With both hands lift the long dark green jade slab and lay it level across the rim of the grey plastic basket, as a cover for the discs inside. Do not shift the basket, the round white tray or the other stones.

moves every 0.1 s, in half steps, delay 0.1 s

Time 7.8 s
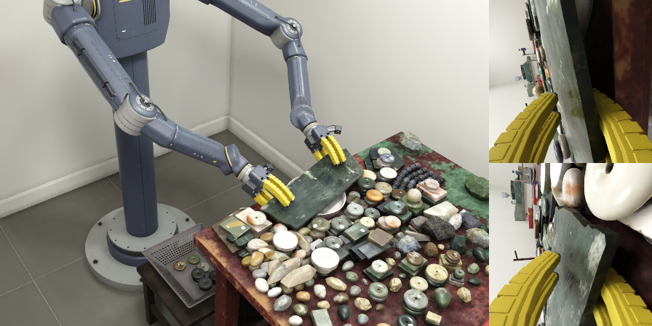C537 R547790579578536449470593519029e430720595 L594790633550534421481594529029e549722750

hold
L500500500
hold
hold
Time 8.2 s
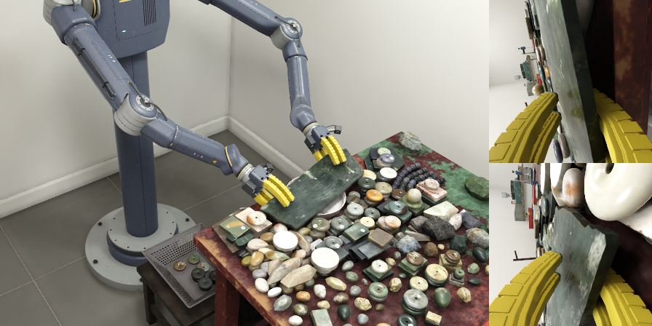C537 R547790579578536449470593519014e430720595 L594790634551534421481594528020e549722750

hold
R500498500
hold
hold
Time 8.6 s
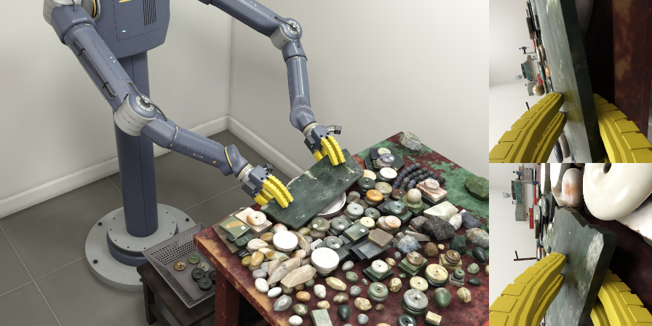C537 R547790579579535449471594519011e430721595 L594790634551533421481594528011e549722751

hold
hold
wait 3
R501492499 L500494500
R501486499 L500490500
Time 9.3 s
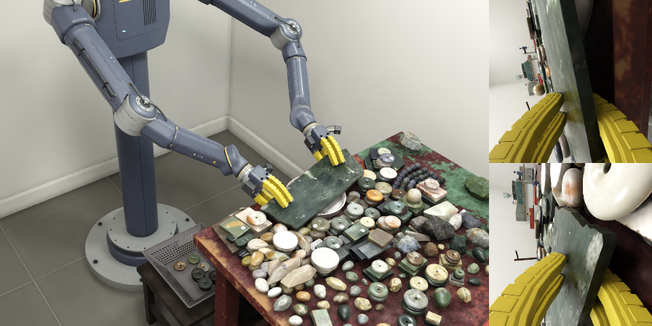C537 R547790579579535449471594519011e430721595 L594790634551533421481594528011e549722751

R501478499 L501482499
R501472499 L501476499
R501470499 L503474497
R503466497 L503474497
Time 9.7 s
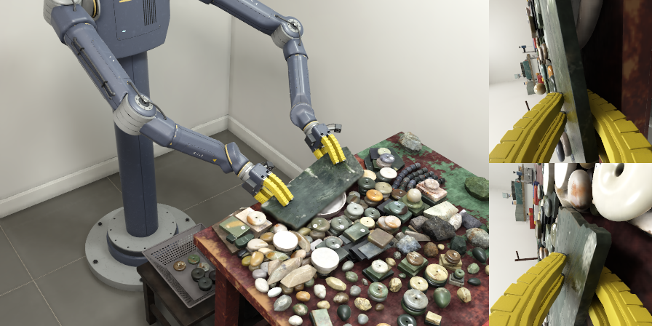C537 R547787578578536449471593520010e430719594 L594788634551534421479594527010e550720751

R503466497 L503474497
R504466496 L503474497
R503468497 L503470497
R504466499 L503466497506506491500
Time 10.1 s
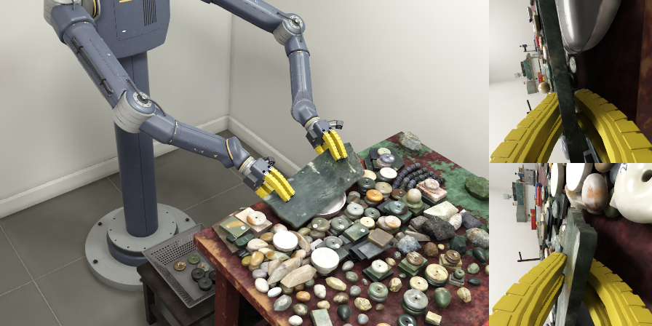C537 R547782578578536449471593521009e430715591 L595783633551534421478594527010e551717752

R504464499 L501462499
R501460499 L500458500
R499458501 L497458503
R496458501 L494458503e511470508
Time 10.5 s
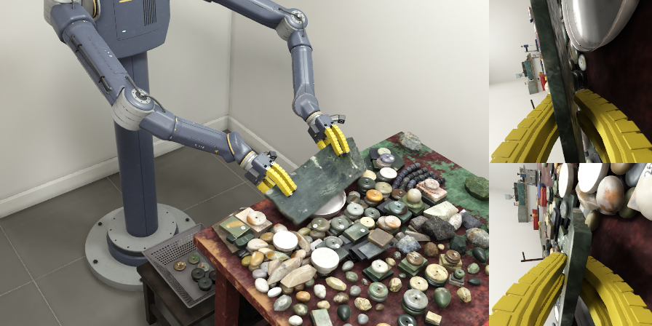C537 R548775577578536449471593521009e429710588 L596776633551535422479594528010e554711753

R496464504 L493464504e510472510
R493470504 L493472504e507478510
R496480504 L494482506e504488507
Le503494503
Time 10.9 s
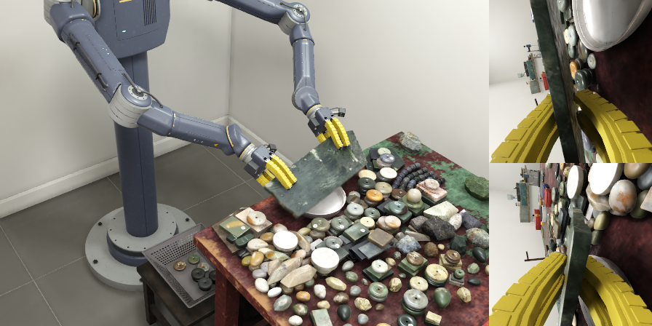C537 R547769578578536449471593521009e428707586 L595770633551535422479594528010e555707754

L499494501503506491500
hold
hold
R487490510 L487492510
